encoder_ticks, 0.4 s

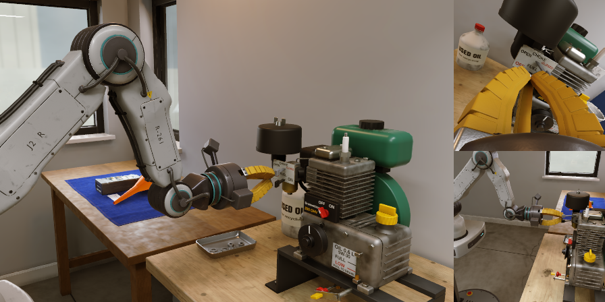R joints -3 38 127 -74 135, 643 33 1117, 100 5 -2, 5 -70 71, 1. Torso joints 526. Camera 79 -603 1346, 57 80 -20, 81 -58 0
2014,2481,3489,1208,3584,1,526

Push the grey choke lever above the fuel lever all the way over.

2007,2324,3610,1397,3586,44,526
